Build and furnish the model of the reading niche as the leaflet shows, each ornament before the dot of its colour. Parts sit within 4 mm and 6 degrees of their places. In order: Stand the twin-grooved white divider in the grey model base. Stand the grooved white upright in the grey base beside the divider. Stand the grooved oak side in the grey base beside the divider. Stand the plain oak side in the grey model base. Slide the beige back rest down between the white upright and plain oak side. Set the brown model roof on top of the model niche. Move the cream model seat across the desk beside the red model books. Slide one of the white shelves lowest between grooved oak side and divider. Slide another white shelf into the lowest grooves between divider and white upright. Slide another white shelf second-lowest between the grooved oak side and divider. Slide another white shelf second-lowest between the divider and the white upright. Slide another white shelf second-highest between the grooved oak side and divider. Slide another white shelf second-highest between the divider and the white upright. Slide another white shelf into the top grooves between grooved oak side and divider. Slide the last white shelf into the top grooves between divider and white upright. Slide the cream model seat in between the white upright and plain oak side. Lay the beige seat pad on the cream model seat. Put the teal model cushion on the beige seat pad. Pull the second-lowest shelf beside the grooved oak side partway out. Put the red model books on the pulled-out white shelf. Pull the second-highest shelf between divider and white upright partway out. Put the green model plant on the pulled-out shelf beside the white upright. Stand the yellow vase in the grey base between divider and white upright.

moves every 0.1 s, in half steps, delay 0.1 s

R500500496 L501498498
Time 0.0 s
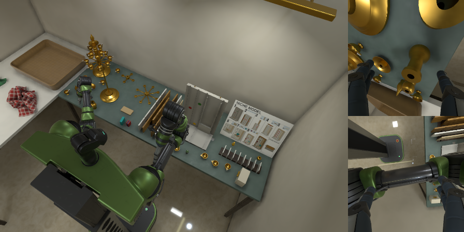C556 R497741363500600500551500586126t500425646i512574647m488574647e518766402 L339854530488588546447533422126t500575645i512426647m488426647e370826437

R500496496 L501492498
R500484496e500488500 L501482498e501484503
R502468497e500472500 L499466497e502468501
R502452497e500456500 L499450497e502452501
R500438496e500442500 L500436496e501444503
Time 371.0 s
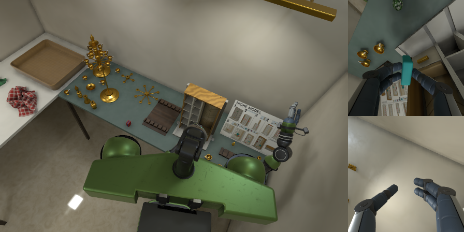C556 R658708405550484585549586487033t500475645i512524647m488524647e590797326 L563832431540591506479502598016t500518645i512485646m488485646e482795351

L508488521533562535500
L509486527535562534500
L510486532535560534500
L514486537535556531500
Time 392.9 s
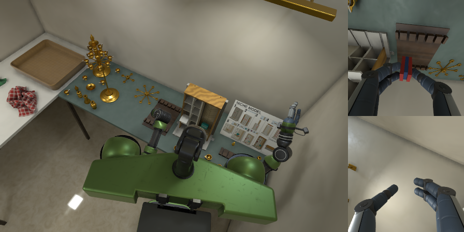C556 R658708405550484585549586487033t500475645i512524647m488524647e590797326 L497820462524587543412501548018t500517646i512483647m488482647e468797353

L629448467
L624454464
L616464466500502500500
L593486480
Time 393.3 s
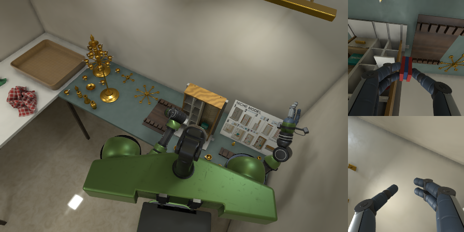C556 R658708405551484585549586487033t500475645i512524647m488524647e590797326 L521810457524587544412501548018t500517646i512483647m488482647e479794357

L566504496
L536512506
L516512508500500500500
hold
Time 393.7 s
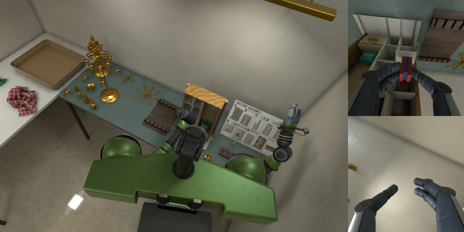C556 R658708405550484585549586487033t500475645i512524647m488524647e590797326 L532811456524587543412500548018t500517646i512483647m488482647e483792360

hold
L498500499
hold
hold
hold
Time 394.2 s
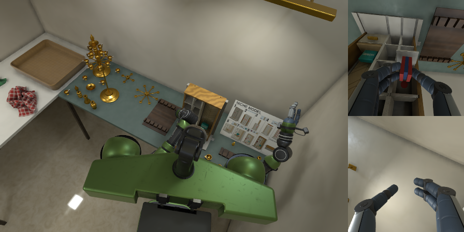C556 R658708405550484585549586487033t500475645i512524647m488524647e590797326 L532811457524587544412500548018t500517646i512483647m488482647e483791360

hold
hold
hold
L495498497
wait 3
L497504501502498497500
L498510503503496495500
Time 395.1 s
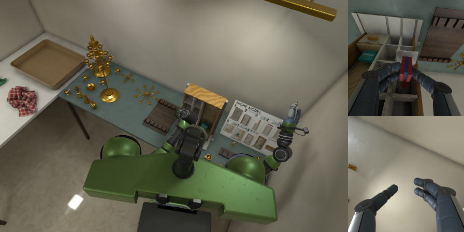C556 R658708405550484585549586487033t500475645i512524647m488524647e590797326 L532811456524587544412500548018t500517646i512483647m488482647e483792360

L500516504506494494500
L500516504505494496500
L499514502
L497510501501498498500
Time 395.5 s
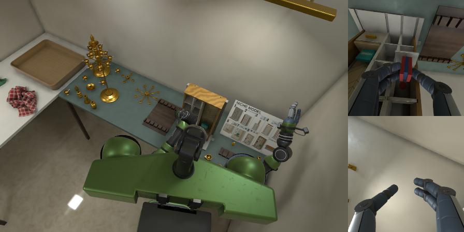C556 R658708405550484585549586487033t500475645i512524647m488524647e590797326 L532814457525585546411501546018t500517646i512483647m488482647e482792359

L498508499
hold
hold
hold
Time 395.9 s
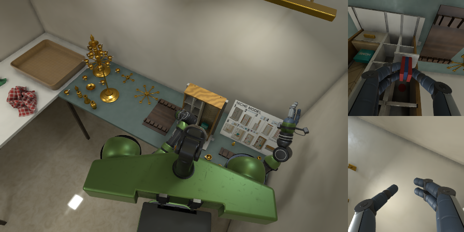C556 R658708405550484585549586487033t500475645i512524647m488524647e590797326 L532815458525585547411502545018t500517646i512483647m488482647e482792359

Lt500497499i500503499m500503499
Lt500499500i500501500m500500501
Lt500502500i500498500m500498500
Lt500503500i500497500m500497500
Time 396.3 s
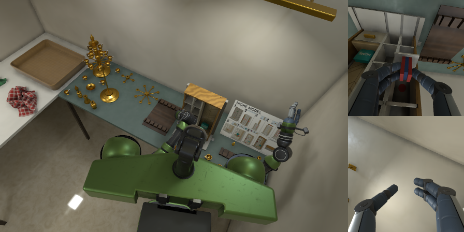C556 R658708405550484585549586487033t500475645i512524647m488524647e590797326 L532815458525585547411502545020t500518646i512482647m488481647e482792359

Lt500504500i500496500m500496500
Lt500505500i500495500m500496500
Li500497500
L497498498
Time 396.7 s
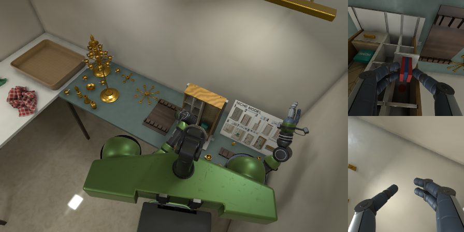C556 R658708405550484585549586487033t500475645i512524647m488524647e590797326 L532815458525585547411502545028t500523646i512478647m488477647e482792359

hold
hold
L494498491
L488496481
L478496463
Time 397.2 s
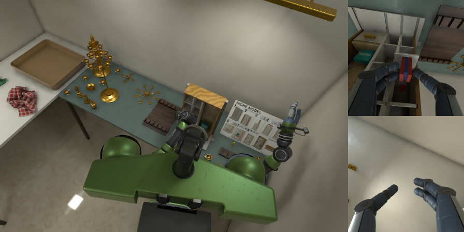C556 R658708405550484585549586487033t500475645i512524647m488524647e590797326 L532815457525585547411502545030t500524646i512477647m488476647e482793358

L468496445
L460510447
L457532464498502503500
L458550488497504505500
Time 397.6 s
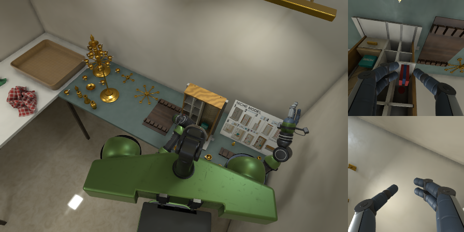C556 R658708404550483585549586487033t500475645i512524647m488524647e590797326 L527816449525585547411501545030t500524646i512477647m488476647e476796351

L467554508497506505500
L479544515
L491526518499504502500
L500512519499502502500
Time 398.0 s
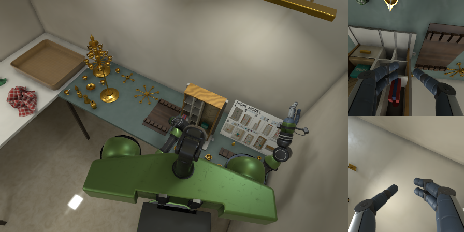C556 R658708405550484585549586487033t500475645i512524647m488524647e590797326 L523824450524586545412500548030t500524646i512477647m488476647e474797350

L510500522
L514498527
L516496531
L516498531
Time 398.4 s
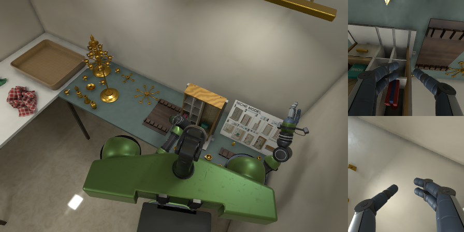C556 R658708405550484585549586487033t500475645i512524647m488524647e590797326 L524825454524587544412500548030t500524646i512477647m488477647e476796353

L516496531
L514498527
L511498521
L508498514
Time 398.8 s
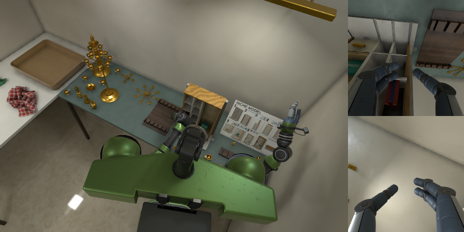C556 R658708405550484585549586487033t500475645i512524647m488524647e590797326 L527825460524587544412500548030t500524646i512477647m488477647e479794357

L505498510
L502498508
hold
L496494495
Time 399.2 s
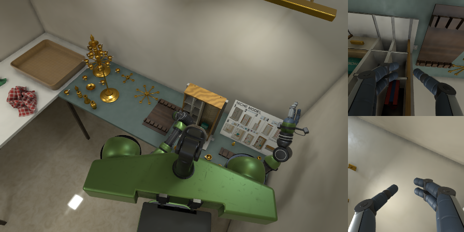C556 R658708405550484585549586487033t500475645i512524647m488524647e590797326 L528825462524587544412500548030t500524646i512477647m488477647e480792360

L491486485m500500499
L484478473
L479472466
L479472466
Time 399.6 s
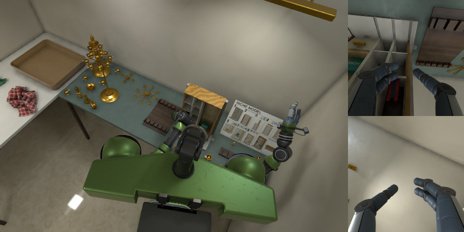C556 R658708405550484585549586487033t500475645i512524647m488524647e590797326 L526822459524586544412500548030t500524646i512477647m488477646e479794357

L485478474
L491488485
L495492492
hold
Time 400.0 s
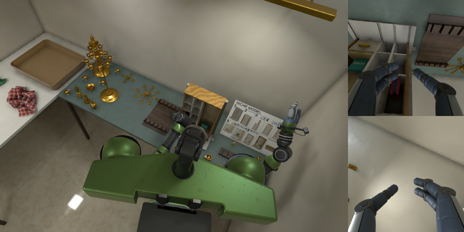C556 R658708405550484585549586487033t500475645i512524647m488524647e590797326 L525819456524586544412500548030t500524646i512477647m488477646e478795355

hold
hold
hold
L500496496500494488500t500494500i500506500m500504501
L506492494500486477500
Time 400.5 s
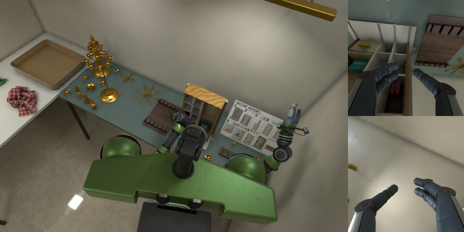C556 R658708405550484585549586487033t500475645i512524647m488524647e590797326 L525819455524586544412500548030t500524646i512477647m488477646e478795355

L512486489499476460500t500494499m500504500
L516482486501470446500t500495500i500505500m500506500
L520480484502466437500t500498499i500502499m500502499
L522478483501464434500t500495499i500504499m500504499
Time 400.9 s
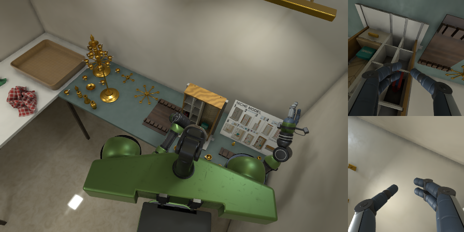C556 R658708405550484585549586487033t500475645i512524647m488524647e590797326 L528816454540577550409525534016t500517646i512484647m488483647e475796353

L523478482499462433500t500499500i500502500m500501500
L525478483499462431500t500496499i500504499m500503499
L526480485499462431500t500501500i500500501m500502500
L526478488499462431500t500501500i500499500
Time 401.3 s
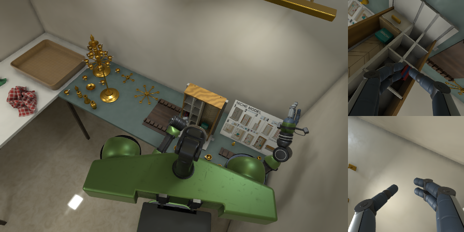C556 R658708405550484585549586487033t500475645i512524647m488524647e590797326 L533813452554559560420558515010t500514645i512487646m488485646e471798348

L526478488500462432500t500502501
L528478489500462432500
L529478488499462431500
L528476485499462431500
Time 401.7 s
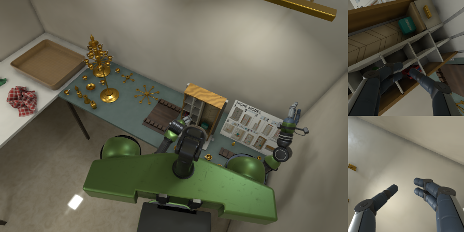C556 R658708405550484585549586487033t500475645i512524647m488524647e590797326 L537809451558539571442582502013t500516646i512485647m488486646e468799343

L528476482499462431500
L527476484497464432500
L532478499498468442500
L535484520498476454500
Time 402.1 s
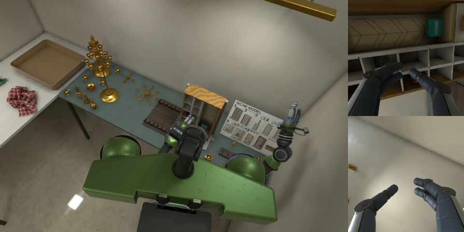C556 R658708405550484585549586487033t500475645i512524647m488524647e590797326 L543805449551517584482598492013t500516646i512485647m488486646e465800338

L535490534499486471500
L528494541
L519496533500498496500
L511498521
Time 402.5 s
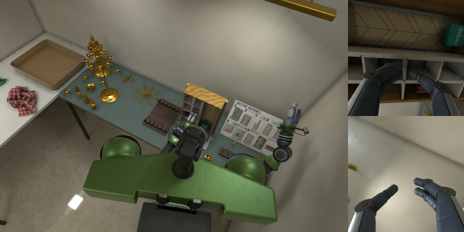C556 R658708405550484585549586487033t500475645i512524647m488524647e590797326 L548803455548511587495599491013t500516646i512485647m488486646e469799342

L504498509
hold
hold
hold
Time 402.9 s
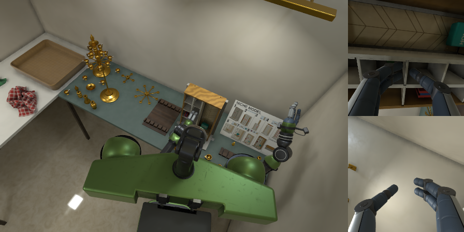C556 R658708405550484585549586487033t500475645i512524647m488524647e590797326 L549803456548511587495599491013t500516646i512485647m488486646e470799343

hold
Lt500495500i500504500m500503501
Li500505500m500504501
Lt500495500m500504500
Lt500495500i500505500m500506500
Lt500495500i500505500m500506500
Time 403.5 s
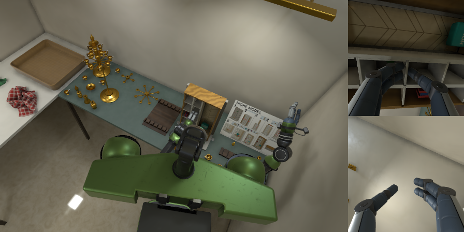C556 R658708405550484585549586487033t500475645i512524647m488524647e590797326 L549803456548511587495599491005t500511646i512489647m488489647e470799344

Lt500499500i500505500
Lt500497498i500502499m500502499
Lt500496498m500502498
Lm500501498
L493498489
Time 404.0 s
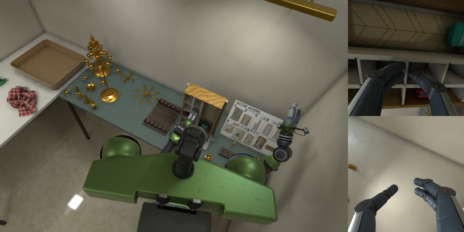C556 R658708405550484585549586487033t500475645i512524647m488524647e590797326 L549803456548511587495599491002t500510646i512491647m488491647e470799344

L486498477m500502499
L480498468
L477500465
L478498463
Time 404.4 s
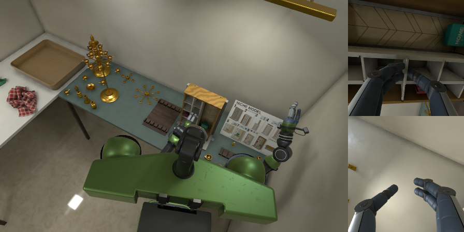C556 R658708405550484585549586487033t500475645i512524647m488524647e590797326 L547803452548511587495599491002t500509646i512490647m488490647e468799340

L479500466
L484498473
L488500481
hold
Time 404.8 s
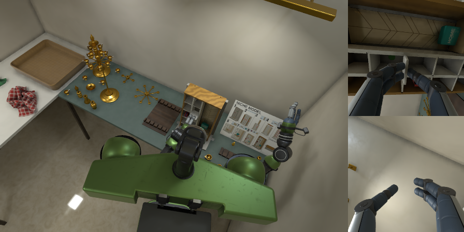C556 R658708405550484585549586487033t500475645i512524647m488524647e590797326 L545803448548511587495599491002t500509646i512490647m488490647e465800337

hold
L496498495
hold
hold
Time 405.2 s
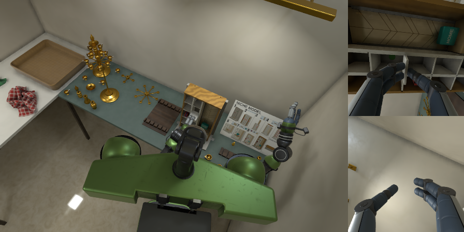C556 R658708405550484585549586487033t500475645i512524647m488524647e590797326 L544803447548511587495599491002t500509646i512490647m488490647e464800336

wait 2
Lt500499499i500501499m500501499
Lt500501500i500501500m500501500
L496498495t500502500i500498500m500498500
Lt500503500i500497500m500497500
Lt500504500i500495500m500495500
L496498495t500508500i500492500m500492500
